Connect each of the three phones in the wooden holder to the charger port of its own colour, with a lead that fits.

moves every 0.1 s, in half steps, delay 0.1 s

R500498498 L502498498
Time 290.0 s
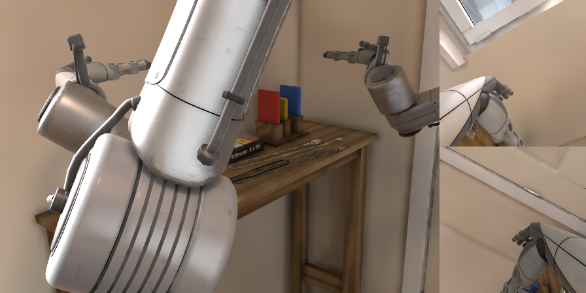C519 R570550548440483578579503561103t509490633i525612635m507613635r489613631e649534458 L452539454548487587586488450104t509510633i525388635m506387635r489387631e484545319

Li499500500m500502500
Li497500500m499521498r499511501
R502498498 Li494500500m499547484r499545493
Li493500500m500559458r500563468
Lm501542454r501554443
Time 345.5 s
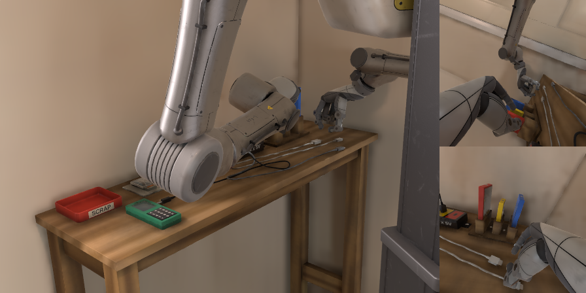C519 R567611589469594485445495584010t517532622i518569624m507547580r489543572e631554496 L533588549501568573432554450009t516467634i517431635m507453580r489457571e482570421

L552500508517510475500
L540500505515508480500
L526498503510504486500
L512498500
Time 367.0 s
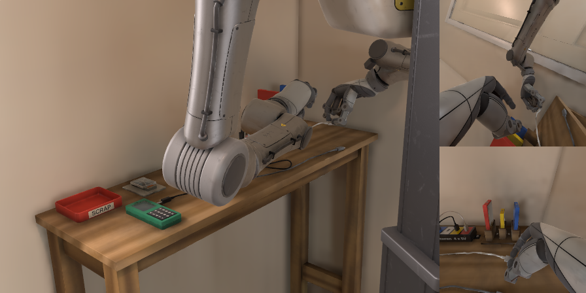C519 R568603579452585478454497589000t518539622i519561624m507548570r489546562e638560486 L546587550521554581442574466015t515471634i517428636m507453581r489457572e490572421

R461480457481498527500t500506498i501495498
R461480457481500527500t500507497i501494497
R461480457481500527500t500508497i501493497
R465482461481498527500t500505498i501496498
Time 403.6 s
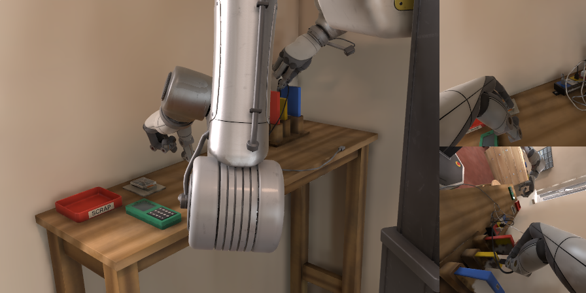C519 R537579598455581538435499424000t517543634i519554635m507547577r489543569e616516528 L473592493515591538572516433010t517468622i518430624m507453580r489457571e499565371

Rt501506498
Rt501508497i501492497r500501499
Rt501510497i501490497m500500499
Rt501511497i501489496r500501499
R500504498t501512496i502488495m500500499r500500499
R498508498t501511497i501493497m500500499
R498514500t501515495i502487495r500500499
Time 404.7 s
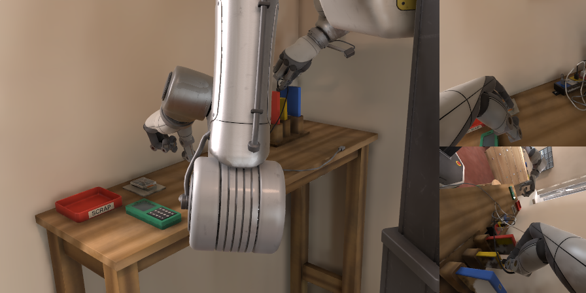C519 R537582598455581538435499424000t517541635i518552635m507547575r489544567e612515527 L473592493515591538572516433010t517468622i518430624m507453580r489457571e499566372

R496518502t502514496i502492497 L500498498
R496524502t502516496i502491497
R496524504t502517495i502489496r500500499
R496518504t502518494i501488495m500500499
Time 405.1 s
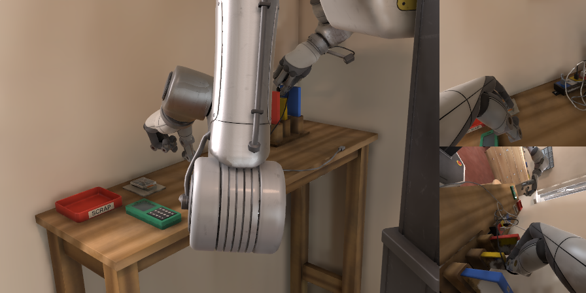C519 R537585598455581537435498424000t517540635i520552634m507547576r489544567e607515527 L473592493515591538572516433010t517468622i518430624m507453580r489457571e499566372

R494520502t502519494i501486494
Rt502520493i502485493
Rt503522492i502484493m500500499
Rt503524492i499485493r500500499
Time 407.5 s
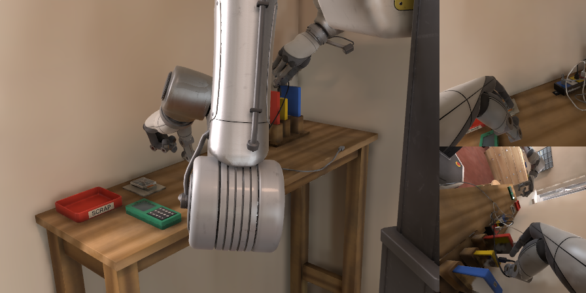C519 R536579599455581537435499424005t516535634i517567635m507547580r489543571e614515528 L473592493515591538572516433010t517468622i518430624m507453580r489457571e500565371

Rt500510497i501491497m500500499r500500499
R502498496t500499501i500499500m500500501r500500501
Rt500501501i500498501
Rt499497501i499504501m500500501r500500501
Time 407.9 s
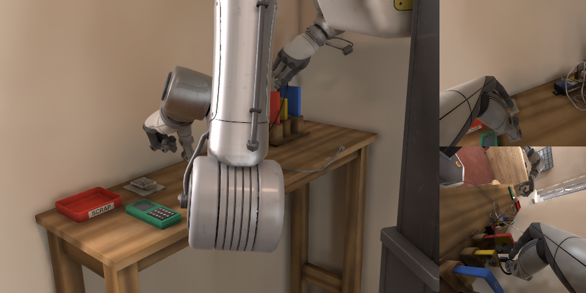C519 R536579599455581537435499424000t517541633i518561634m507547579r489543571e613515528 L473592493515591538572516433010t517468622i518430624m507453580r489457571e500565371

Rt502516494i503484494m500500498r500501498
Rt500501500i500498500m500500499r500501500
Rt500499501i500502501
Rt500511496i501491496m500500499r500500499
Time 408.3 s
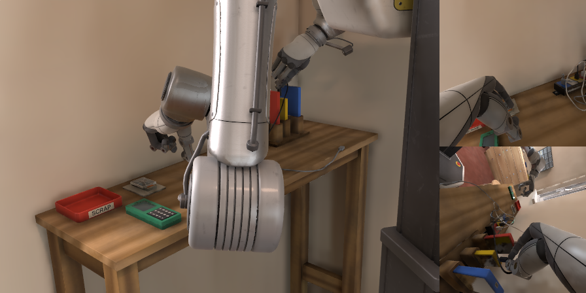C519 R536579599455581537435499424000t517542633i518559634m507547579r489544570e613515528 L473592493515591538572516433010t517468622i518430624m507453580r489457571e500565371

Rt503529488i505474487m500500497r500500497
Rt505538480i507465480
Rt504536480i507467480m500500497r500500497
Rt504535480i507467480m500500497r500500497
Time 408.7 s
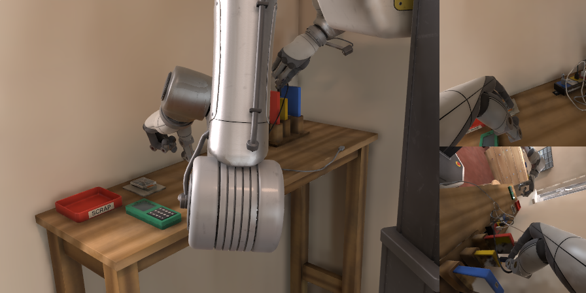C519 R536579599455581537435499424000t518544633i518558634m507547577r489544569e613515528 L473592493515591538572516433010t517468622i518430624m507453580r489457571e500565371

Rt504531482i507469481m500500497r500500497
Rt503528485i506471483m500500497r500500497
Rt500504499i501495498m500500505r500499504
Rt499500501i500498500m500500504r500500504
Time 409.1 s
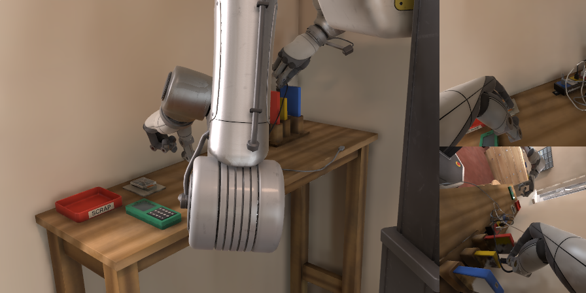C519 R536579599455581537435499424000t518549631i518557634m507547574r489544565e613515528 L473592493515591538572516433010t517468622i518430624m507453580r489457571e500565371

Rt499496503i499506502m500500506r500500506
Rt499499502
Rt500500502
Rt500501501
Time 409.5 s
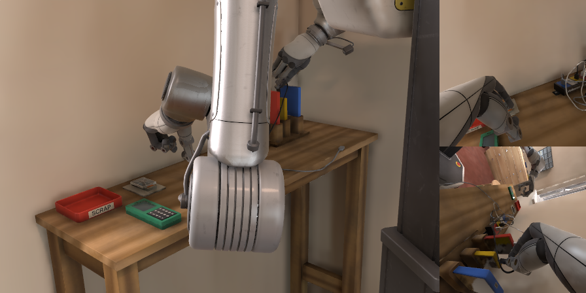C519 R536579599455581537435499424000t518548633i517562636m507547580r489544571e613515528 L473592493515591538572516433010t517468622i518430624m507453580r489457571e500565371

Rt500502501
Rt500505498i501490497
R496502500t499500499i501493498
R496504500t498490500i500500499
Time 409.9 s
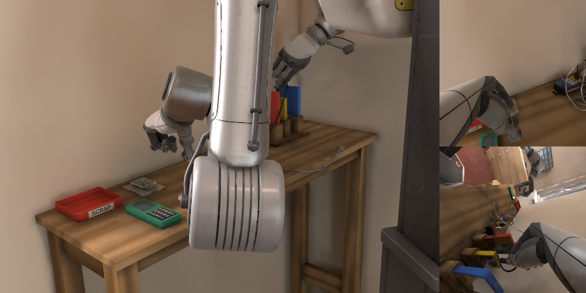C519 R536579599455581537435499424000t519551634i517563636m507547580r489544571e613515528 L473592493515591538572516433010t517468622i518430624m507453580r489457571e499565371

R496502498500502502500t497483501i499505500
R496498498t497482501i499506500
R496492500t497482501
R498490498t499491500
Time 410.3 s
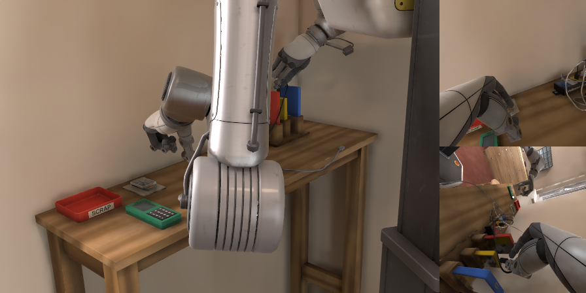C519 R536579599455581538434498425002t516538634i517566635m507547580r489544571e613515528 L473592493515591538572516433010t517468622i518430624m507453580r489457571e499566371

R502490496
hold
Rt500499501
hold
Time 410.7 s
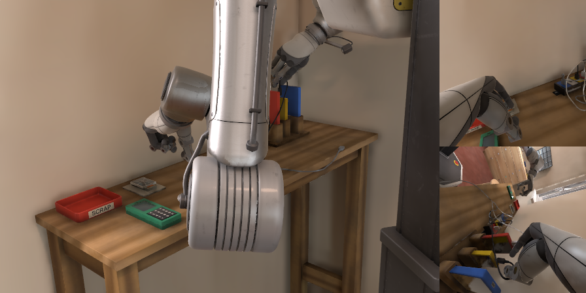C519 R535578599455581538434498425010t515531634i516568635m507547580r489544571e614515528 L473592493515591538572516433010t517468622i518430624m507453580r489457571e500565371

Ri500499500
R502504498502498500500t500503500
R504510498502498498500t501507498i501494498m500500499r500500499
R506510498t500502500i500499500m500499500r500499500
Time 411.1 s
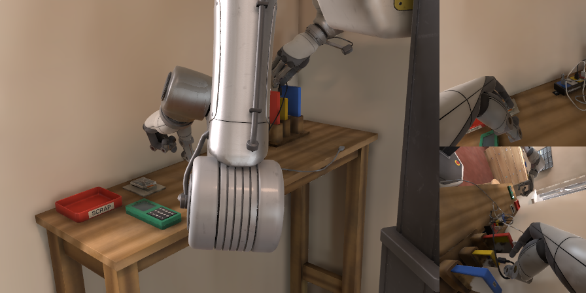C519 R536579599455581538435499424008t516532634i517567635m507547580r489544571e613515528 L473592493515591538572516433010t517468622i518430624m507453580r489457571e500565371

R504508498t500503499i500497499
R502504498t500510497i501491497m500500498r500500498
Rt500499501i500502501m500501500r500501500
R502498496
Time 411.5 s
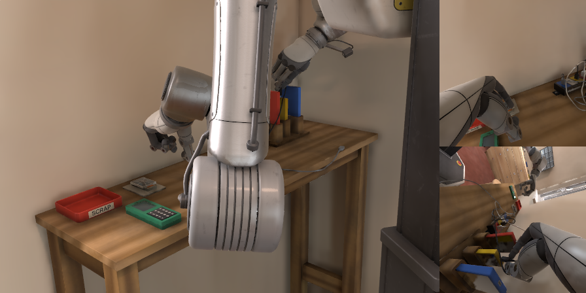C519 R536581600455581538435499424000t517539633i518561634m507547579r489543570e611515528 L473592493515591538572516433010t517468622i518430624m507453580r489457571e500565371

Rt499500500i500501500m500500501r500500501
Rt502522492i504479491m500499498r500500498
Rt505538482i507463481m500500496r500500497
Rt499501500i499501500m500500501r500500501
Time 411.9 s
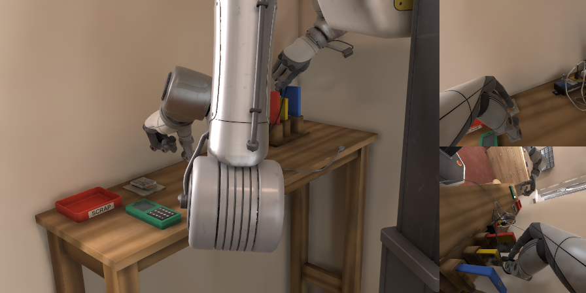C519 R536581600455581538435499424000t517541633i519560634m507547579r489544570e611515528 L473592493515591538572516433010t517468622i518430624m507453580r489457571e500565371

Rt501517494i501485494m500500499r499500500
Rt504534483i506470483m500500497r500501497
Rt505541477i508463477m500500496r500500497
Rt505540477i508463477m500500497r500500497
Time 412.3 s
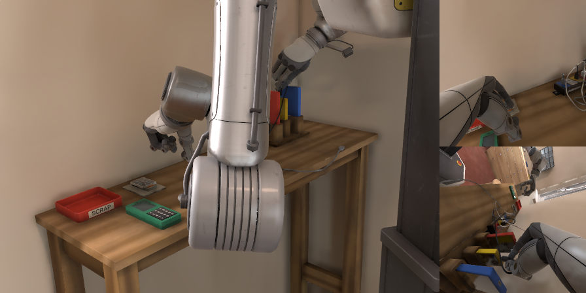C519 R536581600455581538435499424000t517542633i518560634m507547576r489544568e611515528 L473592493515591538572516433010t517468622i518430624m507453580r489457571e500565371

Rt505539477m500500497r500500497
Rt505539477i508463477m500500497
Rt505537478m500500497r500501497
Rt505536478m500500497r500501497
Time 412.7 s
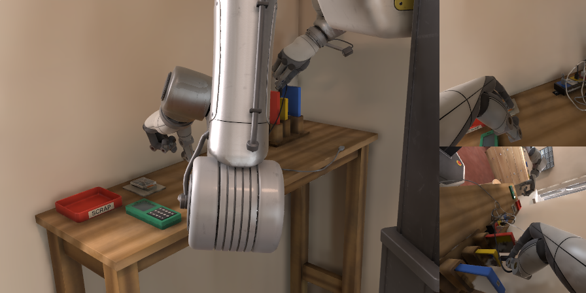C519 R536580600455581538435499424000t519549630i518555632m507547572r489544564e611514528 L473592493515591538572516433010t517468622i518430624m507453580r489457571e500565371

R504510496t504532481m500500497
R504514496t498489505i499508503m500499506r500499506
R504520496i499504503m499499510r500498509
R504526496t499495503i500501501
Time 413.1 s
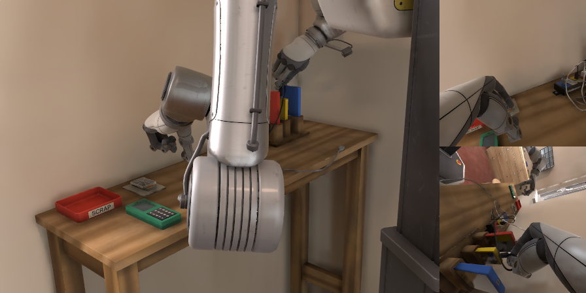C519 R536581600455581538435499424000t518548632i518557634m507546574r489544565e610514528 L473592493515591538572516433010t517468622i518430624m507453580r489457571e500565371

R504526496t502519493i504481492m500501502r500500501
R502512500t505537481i508464480m500500497r500500497
R504510494t505539477i506460475m500500497
R510510492t505538476i504461473m500500497r500500497
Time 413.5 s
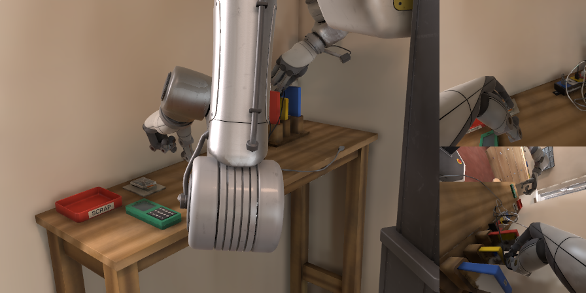C519 R535585601455581538435499424000t518548632i520557634m507547577r489544568e601511527 L473592493515591538572516433010t517468622i518430624m507453580r489457571e500565371

Rt505538476i507464475m500500497r500500497
R510506490t505538476m500500497
Rt500507498i501494498m500500505r500500504
R510506490t502523489i504479489m500500503r500500503
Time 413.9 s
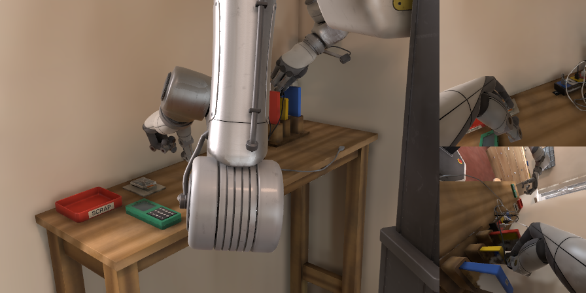C519 R535585601455581538435500424000t518548632i518555633m507547573r489543565e600510527 L473592493515591538572516433010t517468622i518430624m507453580r489457571e500565371

Rt504532482i506470482m500500501r500501501e484494497
R510502490498500500500t503524488i505477488m500501500r500501499e502506498
R512500488t500504497i501495497m500500503r500500501e534528497
R512498488t498488501i499510501m500499504r500499504
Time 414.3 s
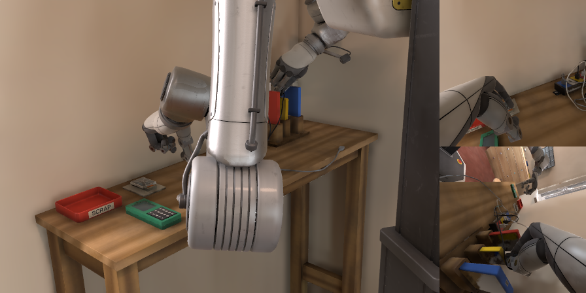C519 R535585601455581538435499424000t518547633i518556634m507547575r489544567e599510527 L473593493516591538572516433010t517468622i518430624m507453580r489457571e500565371

R514494486t497486502i498513502m500499504
R512486488t497485502i498512502m500500503
R508478490500500502500t498488501i499508501m500501503
R504474492i500502500
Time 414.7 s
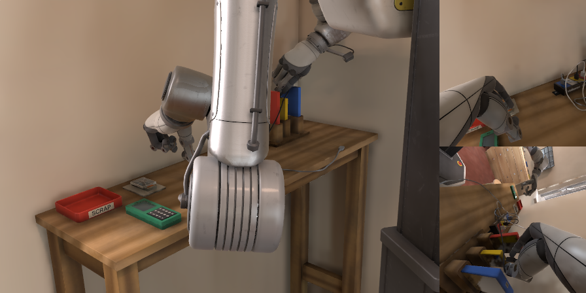C519 R537583599455581537435499424009t516533634i516569636m507547579r489543571e608516527 L473592493515591538572516433010t517468622i518430624m507453580r489457571e500565371

R502474494i500499500m500500501
R502476496
R502482494t500499500
Rt500501500
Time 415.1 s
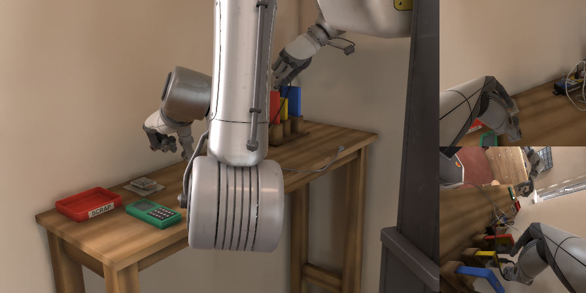C519 R537579599455581537435499424013t515528634i516569636m507547581r489543571e614517527 L473592493515591538572516433010t517468622i518430624m507453580r489457571e499565371

hold
Rt500502501
Rt500503501
Rt501503500
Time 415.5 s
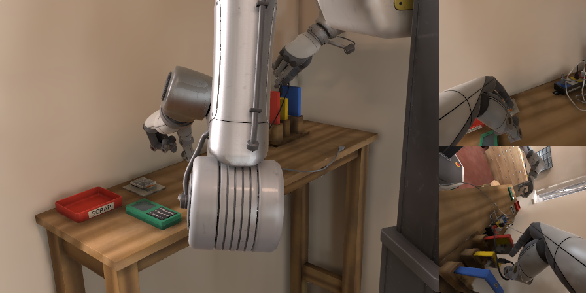C519 R537578598455581537435498424011t515530635i516569636m507547581r489543571e615517527 L473592493515591538572516433010t517468622i518430624m507453580r489457571e500565371

hold
hold
hold
R502496498496506500500
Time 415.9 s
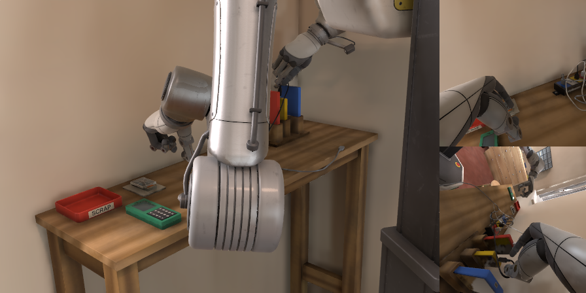C519 R537578598455581537435498424008t516533634i516569636m507547581r489543571e615517527 L473592493515591538572516433010t517468622i518430624m507453580r489457571e500565371

R500496498492514500500
R500496498488522498500
R500496496486528498500
R498494498484530499500
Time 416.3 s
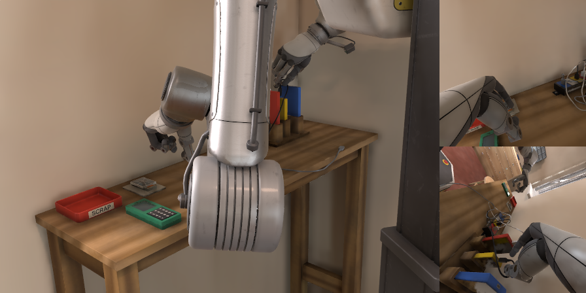C519 R537578599461584536426494433008t516533634i516569636m507547581r489543571e616518526 L473592493515591538572516433010t517468622i518430624m507453580r489457571e500565371

R498494498482530499500
R498494498484532497500e514504500
R498496498484532497500
R498496500482532499500
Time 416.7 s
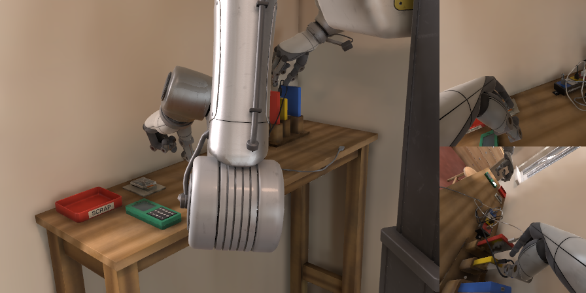C519 R537578599471590533412488454009t516533634i516569636m507547581r489543571e620521525 L473592493515591538572516433010t517468622i518430624m507453580r489457571e500565371

R498496500482530499500
R498496500484530497500
R498496498484532497500
R500496498482532497500
